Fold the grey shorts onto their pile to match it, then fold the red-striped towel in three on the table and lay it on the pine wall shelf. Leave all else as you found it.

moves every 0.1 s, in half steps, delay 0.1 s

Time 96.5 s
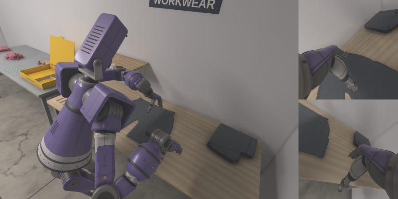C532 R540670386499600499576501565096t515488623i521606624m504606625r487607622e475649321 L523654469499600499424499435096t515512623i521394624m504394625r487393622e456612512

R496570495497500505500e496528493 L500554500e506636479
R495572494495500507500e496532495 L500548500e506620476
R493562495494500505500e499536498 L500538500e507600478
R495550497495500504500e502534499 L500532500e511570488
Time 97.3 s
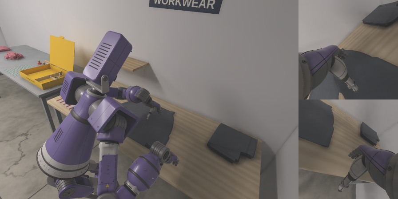C532 R538690385494600494576509565096t515488623i521606624m504606625r487607622e475660319 L523668469500600500424500435096t515512623i521394624m504394625r487393622e459650507

hold
hold
R498500501500496500500t500504501i500496501m500496500r500496500 L503502503501502502500t500496501i500504501m500504500r500505500e500492506
R498498504500492500500t500510501i500490501m500490500r500490500 L504502507503504500500t500490501i500510501m500510500r500510500e498484513
R501496507500486500500t500511501i500488501m500488500r500488500 L508502512503508500500t500489501i500512501m500512500r500512500e495480518
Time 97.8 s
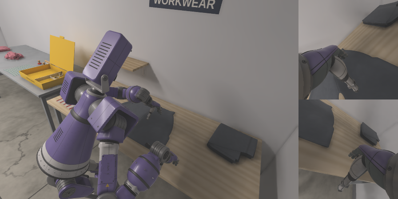C532 R538690385494600494575509566096t515489623i521605625m504606625r487606622e475660319 L523669470500600500424500435096t515511623i521395625m504394625r488394622e459649507

R502496509503482500500t500513500i500488500m500488500r500488500 L509502516503510500500t500487500i500512500m500512500r500512500e492478521
R501494513503478500500t500512500i500489500m500488500r500488500 L513500521504512502500t500488500i500511500m500512500r500512500e490470525
R499494514503474500500t500512500i500489500m500488500r500488500 L515502524504514502500t500488500i500511500m500512500r500512500e488466526
R499494517502472499500t500504500i500499500m500499500r500494500 L518504527504516502500t500496500i500502500m500501500r500506500e489472523
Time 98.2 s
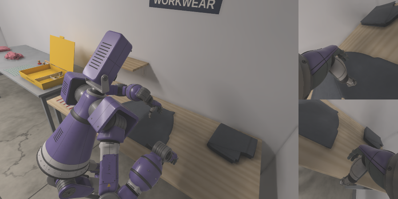C532 R538689387494600495566508575070t515504624i521589626m504590625r488590622e478659318 L525669473499600503420501441071t515496624i521411626m504410625r488410622e458644511

R499494517502472499500t500514500i500494500m500497500r500495500 L517506528504516502500t500486500i500507500m500503500r500505500
R497494518503472500500t500503500i500496500m500496500r500497500 L515504526507516502500t500497500i500504500m500504500
R496496520503470500500t500508500i500494500m500495500 L517504528507516502500t500492500i500506500m500505500
R496498520501472502500t500497500i500499500m500499500 L518506529506516500500t500503500i500501500m500501500
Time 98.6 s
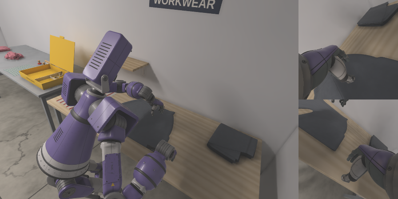C532 R538687390496600495549506587052t515516625i521581626m504584625r488582622e483656317 L528670479498600507413502450052t515484625i521419626m504416625r488418622e456640515

R497496521500472500500m500498500 L518508529504516502500i500499500m500502500
R497496521502472499500 L518508529504516502500i500499500
R496496522503470500500 L518508529506516500500
R496498522503472500500 L518510529506516500500e490506504
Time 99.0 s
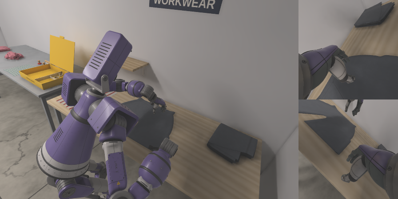C532 R537687395497600495527505596052t515514625i521580626m504580625r488581622e491653318 L533671486498599511407502463052t515486625i521420626m504420625r488419622e453639518

R496498522503472500500 L518510529506516500500
R496498522503472500500 L518510529504516502500
R494500524503472500500 L518510529505516503500
R494500524502472499500 L519510531507516502500
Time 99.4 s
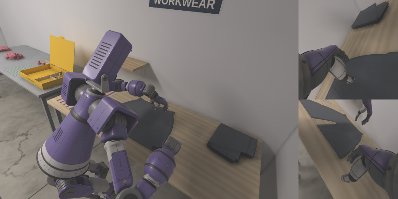C532 R537686399498600496510504599052t515513625i521580626m504580625r488581622e496651318 L536673491498599515404503472052t515487625i521420626m504420625r488419622e451639519

R494498524502472499500 L518512532506514500500
R494498524503472500500 L518512532506514500500
R494500527503472500500 L519512531504516502500
R494500527503472500500 L519512531504516502500
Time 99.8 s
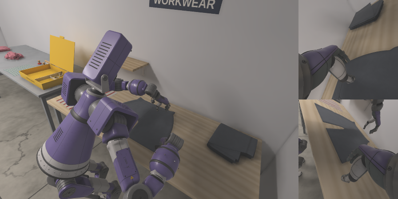C532 R535686405499600497489503599052t515513625i521580626m504580625r488581622e504648320 L540675498499598519401502483052t515487625i521420626m504420625r488419622e450639519

R494500527503472500500 L519512534506516500500
R493500528503472500500 L518514532506516500500
R493500528502472499500 L519514531506516500500
R493500528502472499500 L519514531504516502500
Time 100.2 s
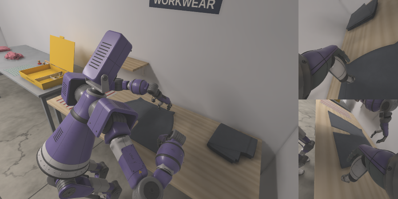C532 R534686410499600499468501595052t515513625i521580626m504580625r488581622e513642323 L544678505500597523400501495052t515487625i521420626m504420625r488419622e450638520

R493500528503472500500 L519512531504516502500
R493500528503476500500e548442527 L516512531503514500500
R493500522500482500500e534476526 L515510526502512499500
R494502521500484500500e517532525 L514510525500510497500
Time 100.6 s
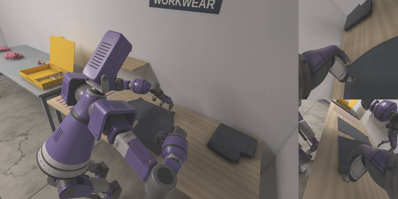C532 R532686416500600500450500587052t515513625i521580626m504580625r488581622e523630328 L548681512502597526400500507052t515487625i521420626m504420625r488419622e451638519

R491504529501480502500e510576536 L517510528500512497500
R488508540501474502500 L519518537500514497500
R484510546500472500500 L523522541500516497500
R485512543499472498500 L523528541499518498500
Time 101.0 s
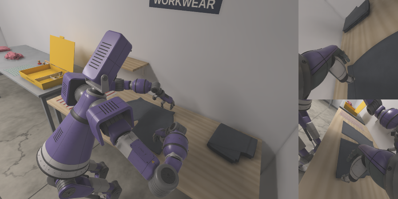C532 R531687422500600500438500578052t515513625i521580626m504580625r488581622e526642336 L552683518506596526401502516052t515487625i521420626m504420625r488419622e452638518

R486514536500470500500 L520528538500518497500
R490516528500472500500 L518530532500518497500
R495520518500478500500 L514534525500514497500e521500484
R497526508500486500500 L510534518502508499500
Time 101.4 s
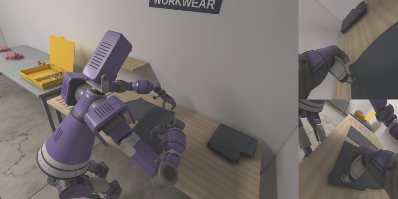C532 R528690430500600500423500564052t515513625i521580626m504580625r488581622e530653348 L556689526510597524404503528052t515487625i521420626m504420625r488419622e456640515

R498528501500492500500 L506530513502504499500
R499526498 L504528505500502500500
R500518500 L503518503
R500508500 L501508502
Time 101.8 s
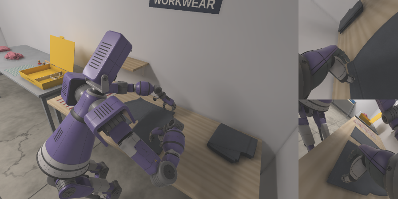C532 R527695431500600499418500558052t515513625i521580626m504580625r488581622e529657351 L558696529512596524405504532052t515487625i521420626m504420625r488419622e459641511

hold
hold
R500500500
R502504499 L500504500
R503510497 L500508500
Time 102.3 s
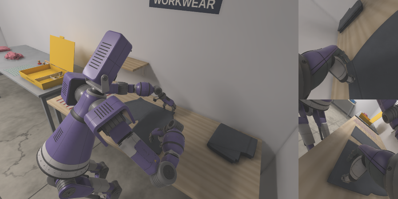C532 R527696431500600499418500558052t515513625i521580626m504580625r488581622e529657351 L558697529512596524405504532052t515487625i521420626m504420625r488419622e459641511

R505512496 L501512502
R506512495 L501514502
R506512495 L501514502
R505512496 L501512502
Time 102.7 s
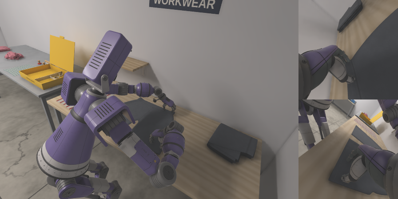C532 R528699430500600499418500558052t515513625i521580626m504580625r488581622e528657350 L558699529512596524405504532052t515487625i521420626m504420625r488419622e460642510

R503510497 L501510502
R502508499 L500508503
R500508500 L500506503
R500506500 L500506500
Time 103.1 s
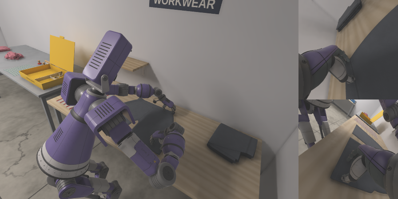C532 R529701429500600499418500558052t515513625i521580626m504580625r488581622e528658350 L558701530512596524405504532052t515487625i521420626m504420625r488419622e461643508

R500506500 L500506500
R500506500 L501508502
R500506500 L501508502
R500506500 L501506502
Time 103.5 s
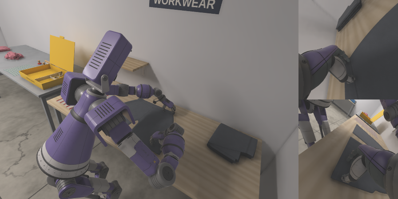C532 R529702429500600499418500558052t515513625i521580626m504580625r488581622e528658350 L559703530512596524405504532052t515487625i521420626m504420625r488419622e462643508

R500506500 L501506502
R500506500 L501508502
R500506500
R500506500 Li500499500
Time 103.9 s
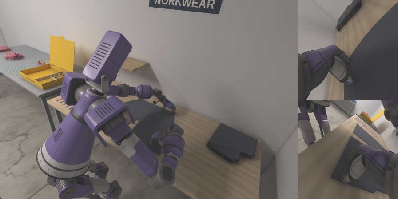C532 R529703429500600499418500558052t515513625i521580626m504580625r488581622e527658350 L559703530512596524405504532052t515487625i521421626m504420625r488419622e463643506

R500506500 L500508503t500499500
R500508500 Li500498500
Rm500501500
Lt499498500
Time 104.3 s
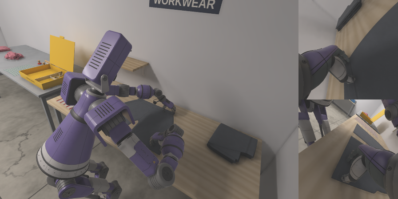C532 R529704429500600500418500558052t515513625i521580625m504580625r488581622e527659350 L559703530512596524405504532052t515487624i521420625m504420625r488419622e463643506

hold
L498506501i500498500
hold
Rt500501500i500501500
Ri500499500m500500501r500499500 Lt500498500i500499500m500501500r500501500
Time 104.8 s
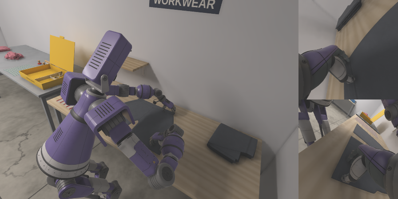C532 R529704429500600500418500558052t515513624i521580625m504580625r488581622e527659350 L559703530512596524405504532052t515487624i521420625m504420625r488419622e463643506

Rt500505500i500495500m500496501r500495500 Lt500495500i500505500m500505500r500505500
L501508502
Rt500505500i500495500m500495500r500495500 Lm500505500r500505500
R502506499t500505500i500495500m500495500r500495500 Lt500495500i500505500m500505500r500505500
Ri500494500m500495500r500495500 Li500505500m500505500r500505500
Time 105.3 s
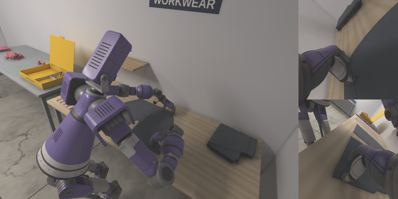C532 R528704430500600500418500558045t515517625i521576626m504576625r488576622e527659350 L559703530512596524405504532047t515486625i521423625m504425625r488424622e463643506

Rt500505500m500495500r500495500 Li500505500m500505500r500505500
Rt500505500i500494500m500495500r500495500 L498508501t500494500i500505500m500505500r500505500
Rt500505500i500494500m500495500r500495500 Li500505500m500505500r500505500
Rt500505500i500494500m500495500r500495500 Lt500494500i500505500m500505500r500505500
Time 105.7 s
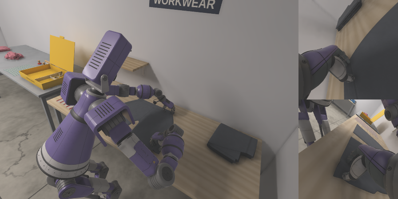C532 R528704430500600500418500558036t515521625i521572626m504572625r488569622e527659350 L559703530512596524405504532039t515483625i521427626m504432625r488431622e463643506

Rt500506500i500493500m500495500r500495500 Lt500493500i500506500m500505500r500505500
Rt500506500i500492500m500495500r500495500 Lt500493500i500506500m500505500r500505500
Rt500506499i501491499m500494499r500495500 Lt500492500i500507500m500505500r500505500
R503506497t500506500i501497499m500494500r500495500 Lt500491499i500507499m500505499r500505500
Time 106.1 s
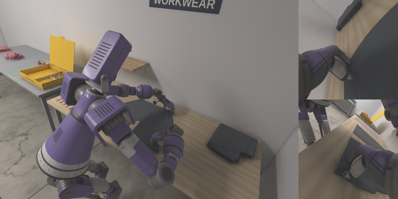C532 R528704430500600500418500558026t515526625i520567627m504566626r488563622e527659350 L559703530512596524405504532030t515479625i520431626m504438626r488437622e463643506

Rt500506500m500495500r500495500 Lt500491499i501508499m500506500r500505500
Rm500495500r500495500 L498508501t500491499i501507499m500505500r500505500
R502506499t501507500m500494500r500494500 Lm500505500r500505500
Rt501507500r500494500 Lt499493500i500505500m500505500r500505500
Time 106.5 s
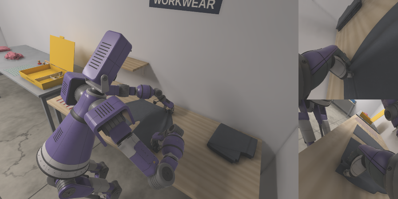C532 R529704429500600500419500558018t514531625i521566626m504561626r488557622e527659350 L559703530512596524405504532017t516472625i521438625m504444625r488443622e463643506

Rt501508499m500499499r500494500 Lt499493500i500505500m500505500r500505500
Rt500509499r500494500 L498510501t499492499i500505500m500505500r500506500
Rt501512496i500495499m501495498r500503499 Lt500491499i500506500m500506500r500506500
Rt502521492i499488497m501491498 Lt500495499i500506500
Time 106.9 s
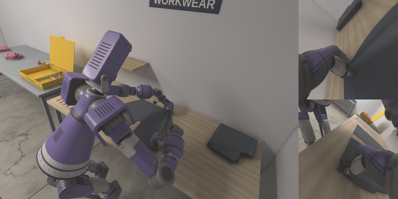C532 R529704429500600500418500558011t515536625i521565625m503560625r487550622e527659350 L559703530513596524405504532009t515469625i521441626m504449626r488449622e463643506

Rt504529486i499482494m501488496 L497510503t500488497i499506498m500503498
Rt504527487i499484494r500501500 L497510503t502475492i499513495m501508496
Rt503525487 Lt503464485i499517492m501511494
R502506499 Lt504464484i499517492
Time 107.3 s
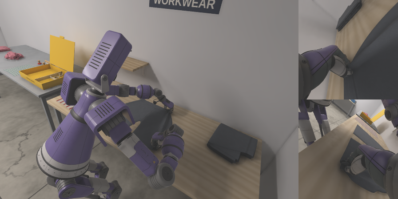C532 R529704430500600500418500558001t516543623i521561625m504557625r487555621e527659350 L559703530513596523405504532003t515465625i521446625m504450626r488453622e463643506

Rt503525487m500490496 L497508500
hold
Lm500512493
Ri500485494 L498510501
